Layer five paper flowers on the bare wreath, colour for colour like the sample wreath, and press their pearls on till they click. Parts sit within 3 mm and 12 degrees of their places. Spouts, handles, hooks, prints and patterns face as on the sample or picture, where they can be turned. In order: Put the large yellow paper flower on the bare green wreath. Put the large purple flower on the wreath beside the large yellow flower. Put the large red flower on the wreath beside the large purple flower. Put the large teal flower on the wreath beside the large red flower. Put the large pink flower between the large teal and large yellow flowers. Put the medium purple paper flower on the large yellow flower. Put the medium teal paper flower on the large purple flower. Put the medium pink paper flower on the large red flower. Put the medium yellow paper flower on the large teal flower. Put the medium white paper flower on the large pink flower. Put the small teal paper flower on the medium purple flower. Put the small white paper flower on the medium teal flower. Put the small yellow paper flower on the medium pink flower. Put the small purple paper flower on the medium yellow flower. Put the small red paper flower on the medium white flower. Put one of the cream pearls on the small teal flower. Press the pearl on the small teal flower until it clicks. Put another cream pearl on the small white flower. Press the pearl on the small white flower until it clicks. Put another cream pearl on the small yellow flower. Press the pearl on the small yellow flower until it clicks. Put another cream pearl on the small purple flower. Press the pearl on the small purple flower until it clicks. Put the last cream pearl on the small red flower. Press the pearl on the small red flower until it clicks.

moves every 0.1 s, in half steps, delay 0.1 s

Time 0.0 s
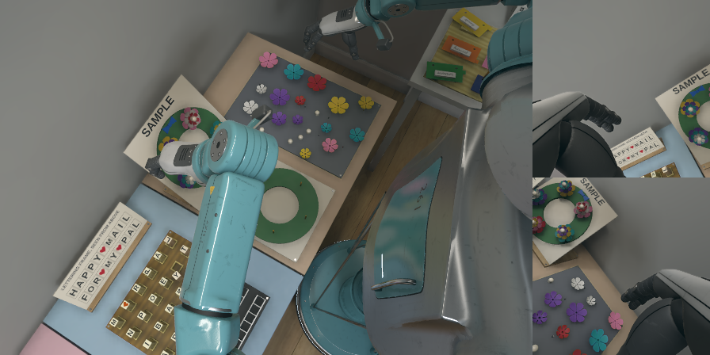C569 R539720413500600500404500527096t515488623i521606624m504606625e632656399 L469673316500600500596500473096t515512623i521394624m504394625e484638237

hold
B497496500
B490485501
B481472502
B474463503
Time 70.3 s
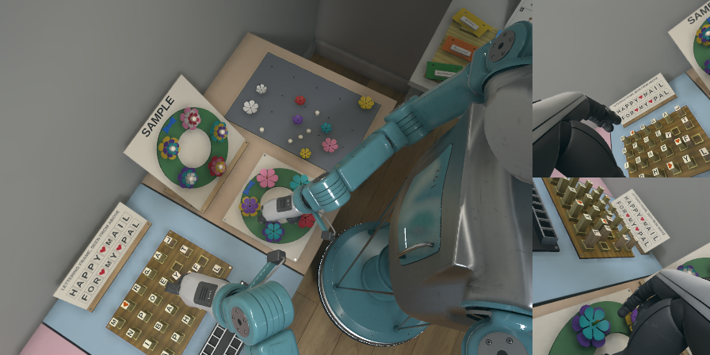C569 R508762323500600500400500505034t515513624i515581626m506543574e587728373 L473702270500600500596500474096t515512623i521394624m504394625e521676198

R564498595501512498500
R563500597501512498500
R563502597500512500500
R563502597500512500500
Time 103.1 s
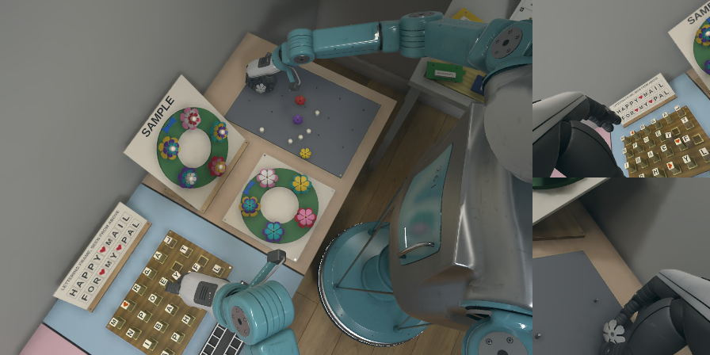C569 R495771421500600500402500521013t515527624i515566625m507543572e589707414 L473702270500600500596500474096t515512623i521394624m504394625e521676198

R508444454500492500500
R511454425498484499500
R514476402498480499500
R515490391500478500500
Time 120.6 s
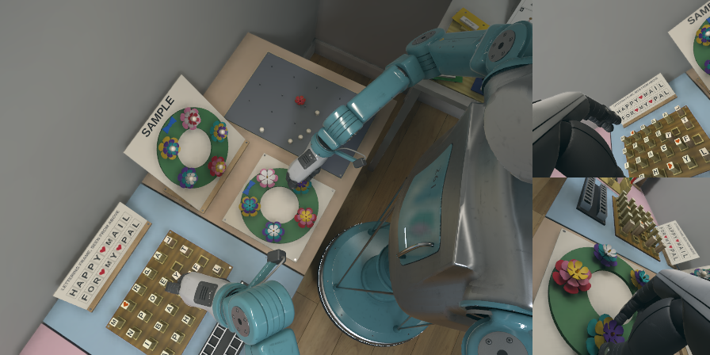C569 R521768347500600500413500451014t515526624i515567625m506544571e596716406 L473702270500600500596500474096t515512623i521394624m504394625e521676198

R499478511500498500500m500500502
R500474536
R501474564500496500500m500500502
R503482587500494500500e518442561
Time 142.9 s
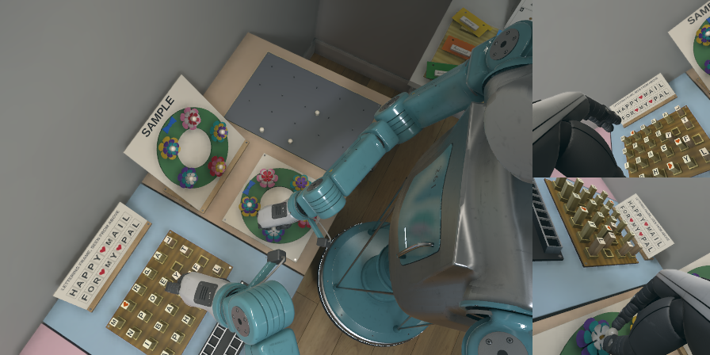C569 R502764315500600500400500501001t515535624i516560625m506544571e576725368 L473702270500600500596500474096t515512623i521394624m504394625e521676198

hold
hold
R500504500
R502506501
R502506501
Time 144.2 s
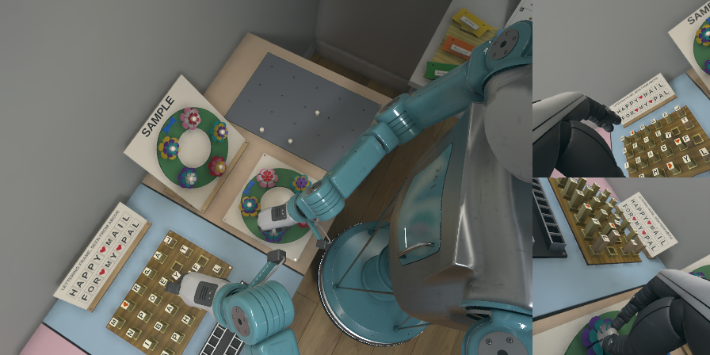C569 R502766315500600500400500501001t515535625i516560626m506544571e577725368 L473702270500600500596500474096t515512623i521394624m504394625e521676198

hold
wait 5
Rt500501500i500499500
R500498500t500499500i500501500
R500496500t500498500
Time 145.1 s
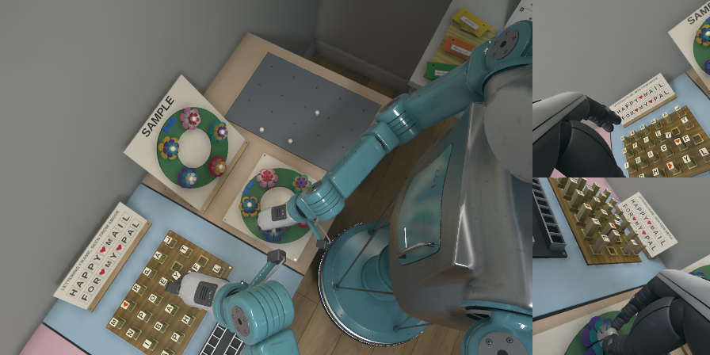C569 R502766315500600500400500501002t515535625i516561626m506544571e577725368 L473702270500600500596500474096t515512623i521394624m504394625e521676198

R500494500t500498500i500502500
R500494500t500497500i500503500
R496492498t500495500i499505500m500500501
R492490498t500493500i499507500m500500502
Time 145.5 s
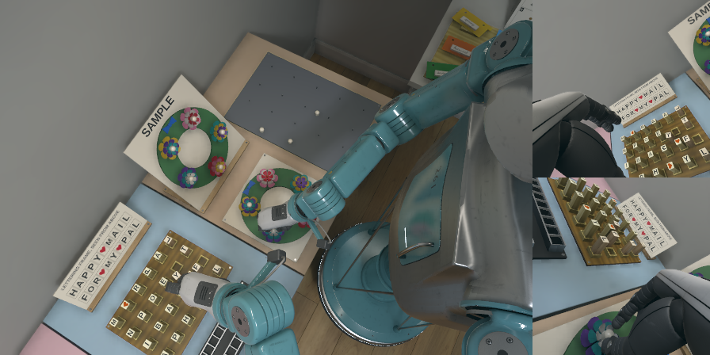C569 R502765315500600500400500501007t515531625i516563626m506544571e576725368 L473702270500600500596500474096t515512623i521394624m504394625e521676198

R485492499m500500502
R479494501m500500502
R475498501
R477500502m500500501
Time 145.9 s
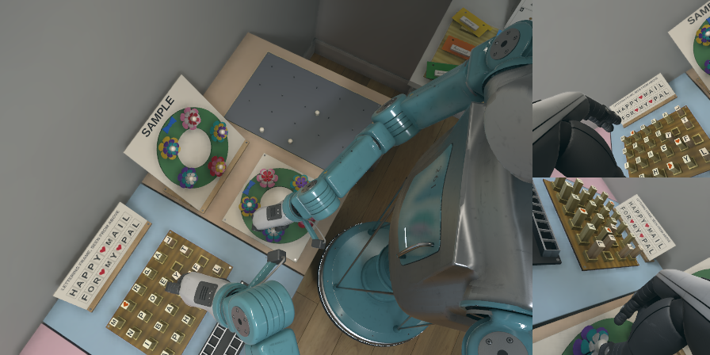C569 R498763315500600500400500501015t515526625i515569626m506544573e573723367 L473702270500600500596500474096t515512623i521394624m504394625e521676198

R487500500i500500499m500500501
hold
hold
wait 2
R500504500
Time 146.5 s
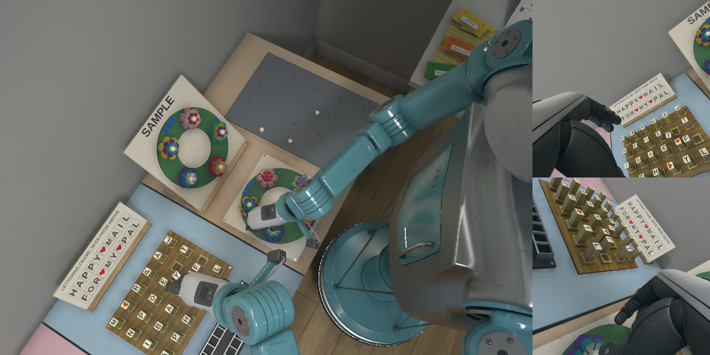C569 R496763315500600500400500501015t515526625i515569625m506544574e572723366 L473702270500600500596500474096t515512623i521394624m504394625e521676198

R499508502
R499512502
R501514503e499498506
R503518504
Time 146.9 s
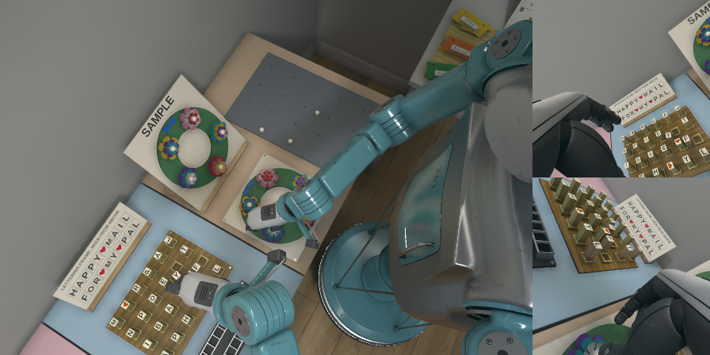C569 R496764314500600500400500501016t515525625i515569625m506544574e572723367 L474702270500600500596500474096t515512623i521394624m504394625e521676198

R503520504
R503520504
Rt501500500
R503514504
R501506503
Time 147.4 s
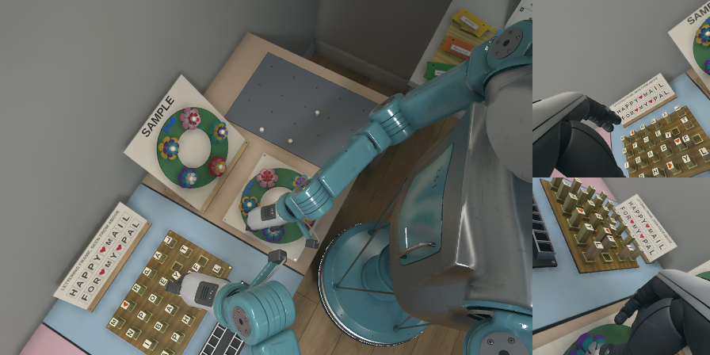C569 R496764315501600500400501501015t515526624i515569625m506544574e572722367 L474702270500600500596500474096t515512623i521394624m504394625e521676198

R499500502
R498494499
R501492498t500499500
hold
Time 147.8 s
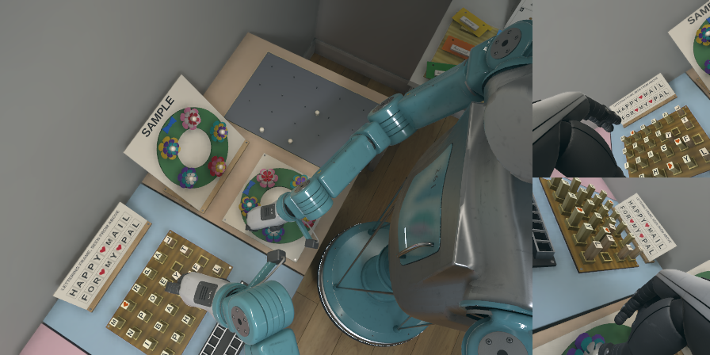C569 R496764315501600500400501501015t515525624i515569625m506544574e572722367 L473702270500600500596500474096t515512623i521394624m504394625e521676198

R500500500
hold
Rt500501500
hold
R501498503t500503500i500499500
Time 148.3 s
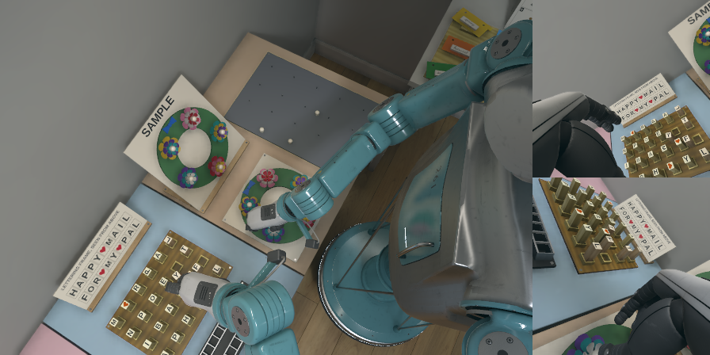C569 R496763315500600500400500501016t515525624i515569625m506544574e572722367 L473702270500600500596500474096t515512623i521394624m504394625e521676198

R502494510i500498500
R506492523500498500500t501512497i501489497m500500498
R514494548500496500500t500501500i500498500m499500500
R520496571500494500500t500507499i500494499m500500499
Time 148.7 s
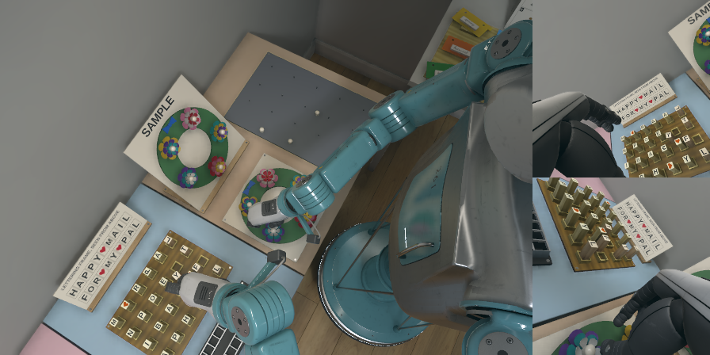C569 R497762318500600500400500500005t516532623i516562624m506544573e573722369 L473702270500600500596500474096t515512623i521394624m504394625e521676198

R524498589500494500500t499496501i499504501m500500501
R527498597500492500500t500503500i500498500e539492590
R527500601500492500500t499495501i499503501e542484593
R528500604500492500500
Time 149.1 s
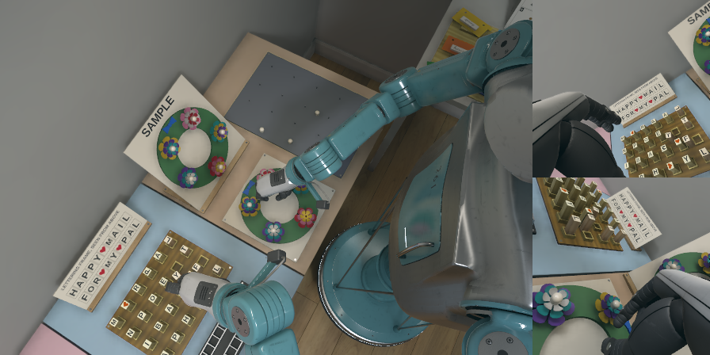C569 R503762339500600500400500494006t515532624i516563625m506543574e582721389 L473702270500600500596500474096t515512623i521394624m504394625e521676198

R529500602500492500500
R529502602501492498500
R529502602501492498500
R527504601500492500500
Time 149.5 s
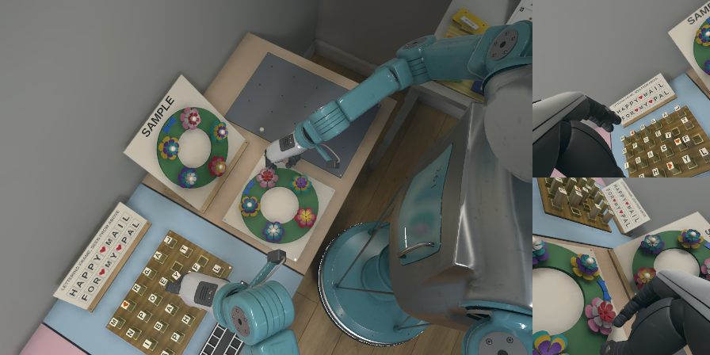C569 R508762358500600500401500489011t515528624i515565625m506544574e590717402 L473702270500600500596500474096t515512623i521394624m504394625e521676198

R524512593500494500500
R522520581500494500500
R516532557
R510538534
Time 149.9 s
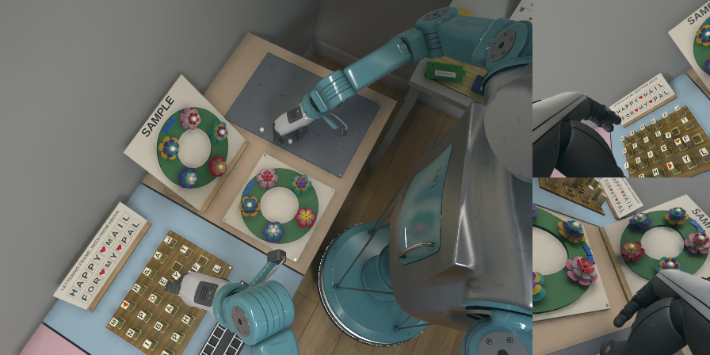C569 R514766378500600500401500484011t515528624i515565625m506544574e601708416 L473702271500600500596500474096t515512623i521394624m504394625e521676198

R504534513
R503524504
hold
hold
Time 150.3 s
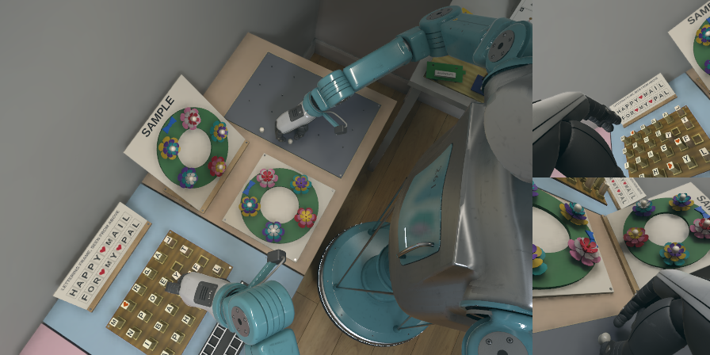C569 R514771380500600500401500484011t515528624i515565625m506544574e602708416 L473702270500600500596500474096t515512623i521394624m504394625e521676198

R500500500
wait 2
R500514500t500506500i500496500
R500524500
R500520500t500506500i500495500
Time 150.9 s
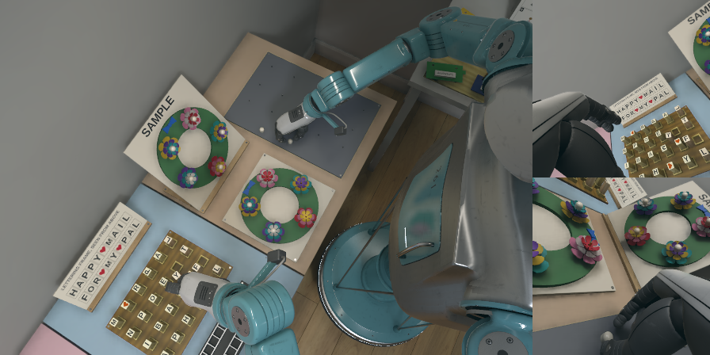C569 R515773380500600500401500484007t515531625i515563625m506544574e602709415 L473702270500600500596500474096t515512623i521394624m504394625e521676198

Rt500505500i500495500
Rt500505500i500495500
Rt500502500i500498500
Rt501503499i501497499m500500499
Rm500500498
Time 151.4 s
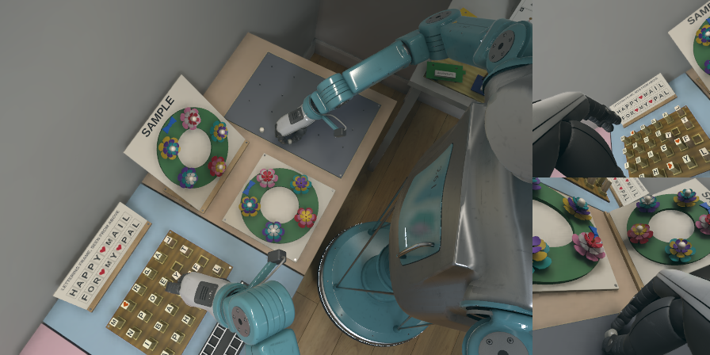C569 R514774380500600500401500484002t515534625i516559626m506544574e602709414 L473702270500600500596500474096t515512623i521394624m504394625e521676198

Ri500498499m500500497
R500502500
R500492500
R500476496
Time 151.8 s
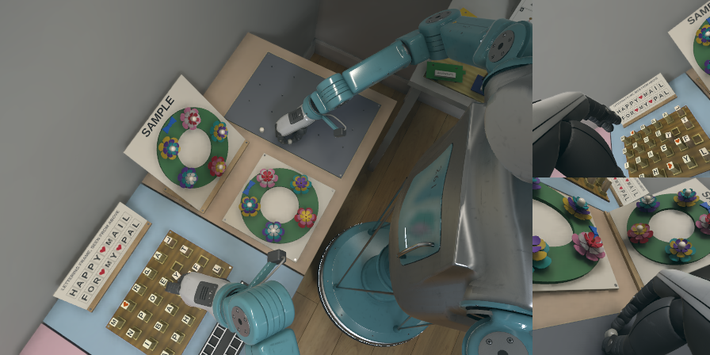C569 R514774380500600500401500484002t515534625i516559625m506544571e602709414 L473702270500600500596500474096t515512623i521394624m504394625e521676198

R502452483
R506440462500502500500e493494505
R510452431500506500500e488514485
R515472404498508499500
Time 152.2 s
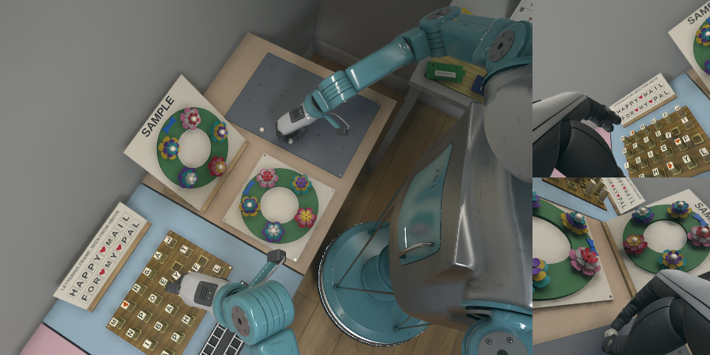C569 R515764374499600500401500485002t515534625i516559625m506544571e601709414 L473702270500600500596500474096t515512623i521394624m504394625e521676198

R517488392498510499500
R517494392500510500500
R518498390501510498500
R517500392500510500500
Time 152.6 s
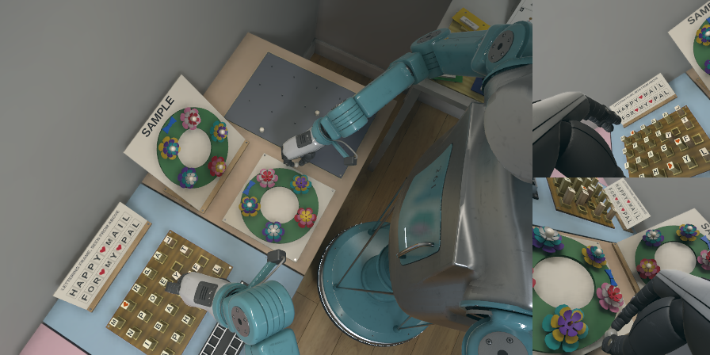C569 R519762352500600500400500492002t515534625i516559625m506544571e597720400 L473702270500600500596500474096t515512623i521394624m504394625e521676198

R515502395500510500500
R514504406500508500500
R511506422500506500500e485520436
R510508440500504500500e491512453
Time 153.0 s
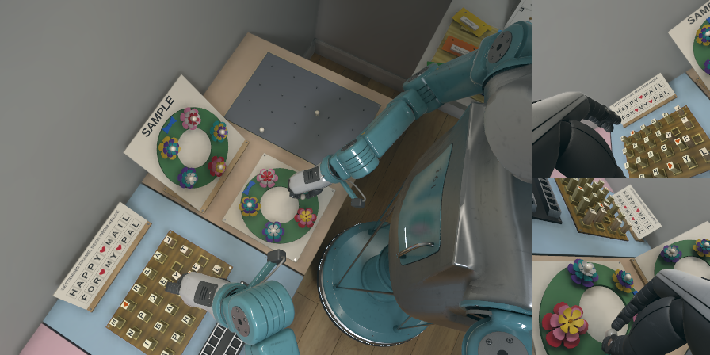C569 R522762331500600500400500499002t515534625i516559625m506544571e594727384 L473702270500600500596500474096t515512623i521394624m504394625e521676198

R506512462500504500500e496508469
R504514479
hold
hold
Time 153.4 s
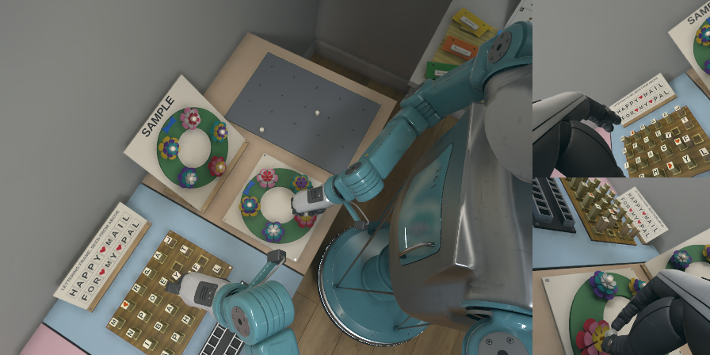C569 R523764324500600500400500501002t515534625i516559625m506544571e594729379 L473702270500600500596500474096t515512623i521394624m504394625e521676198

hold
R501504503
R501506503
R500506500
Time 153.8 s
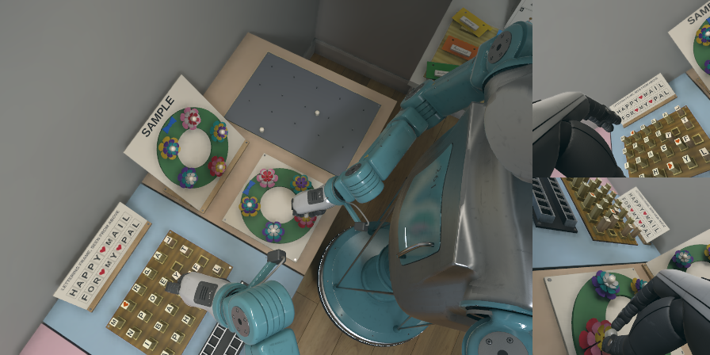C569 R523765324500600500400500501002t515534625i516559625m506544571e594728379 L473702270500600500596500474096t515512623i521394624m504394625e521676198

R500504500
R500504500
R500504500
hold
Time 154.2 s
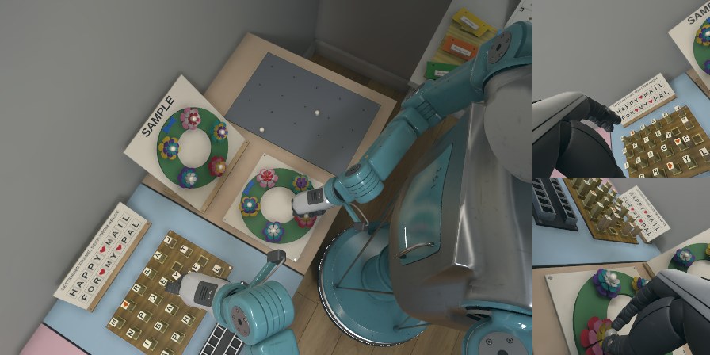C569 R523766324500600500400500501002t515534625i516559625m506544571e595729379 L473702270500600500596500474096t515512623i521394624m504394625e521676198

Rt499504499m500500499
R500500500
hold
hold
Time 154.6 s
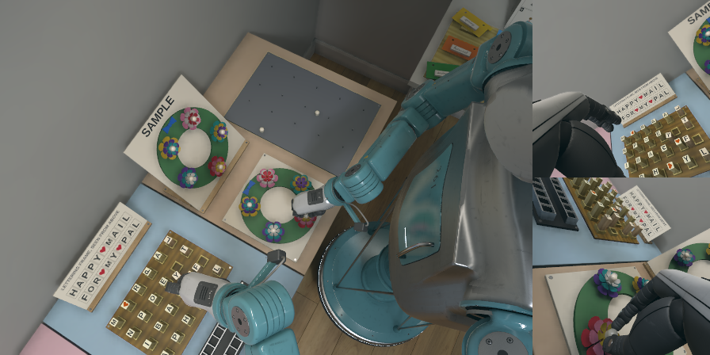C569 R523766324500600500400500501002t514535625i516559626m506544571e595729379 L473702270500600500596500474096t515512623i521394624m504394625e521676198

hold
Rt500501500i500499500
R500498500t500499500i500499500
R500496500i500501500
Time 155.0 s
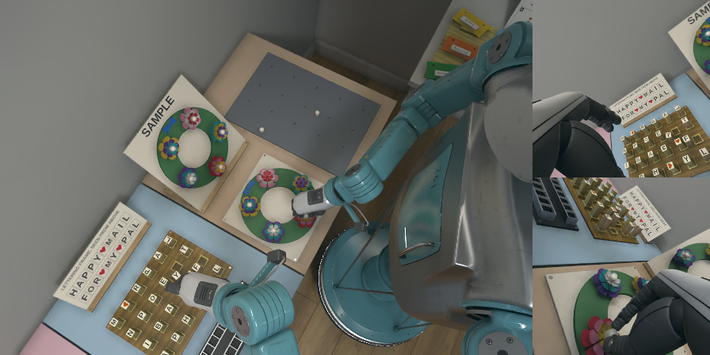C569 R523766324500600500400500501002t514534625i516560626m506544570e595729379 L473702270500600500596500474096t515512623i521394624m504394625e521676198

R500496500t500498500i500502500
R500494500t500498500i500503500
R498494499t500497500i499503500
R496492500t500492500i499508500m500500502
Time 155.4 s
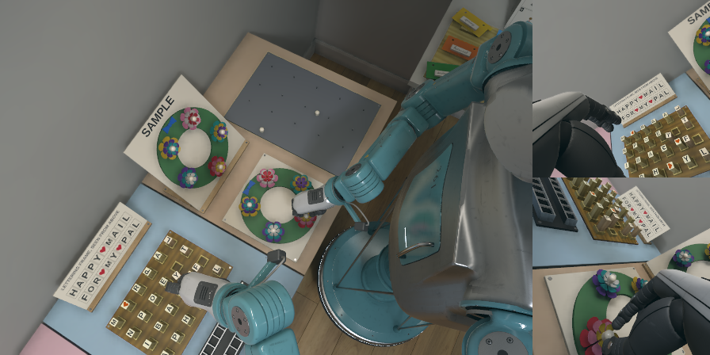C569 R523765324500600500400500501005t514532625i516561626m506544570e594729379 L473702270500600500596500474096t515512623i521394624m504394625e521676198

R493492501t501494500
R487492500i500505500m500500502
R482496500m500500502
R478498500
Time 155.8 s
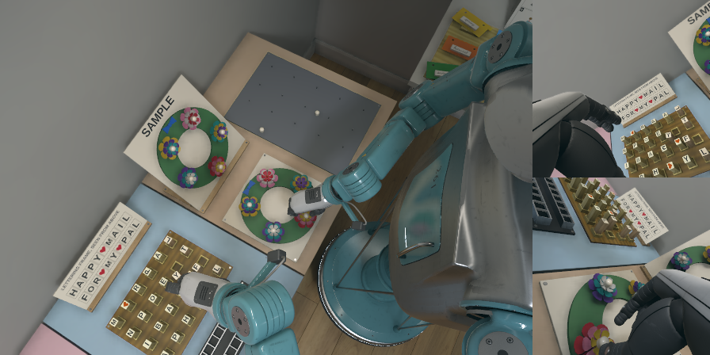C569 R520763324500600500400500501015t515526625i515568626m506544573e592728379 L473702270500600500596500474096t515512623i521394624m504394625e521676198

R478500500
R487500500
R496500500
hold
